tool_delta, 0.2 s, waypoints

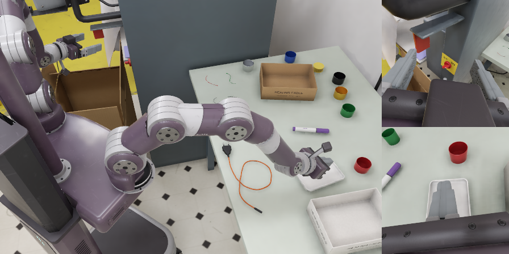R 416 975 687, 74 54 39, 46 1 -89, 0. L -436 811 1183, 60 27 75, 77 7 -63, 94. Base. Camera 1056, -3 75 66, 100 4 0

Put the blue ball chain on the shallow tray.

R484501512499500500500 L500500500500500500500
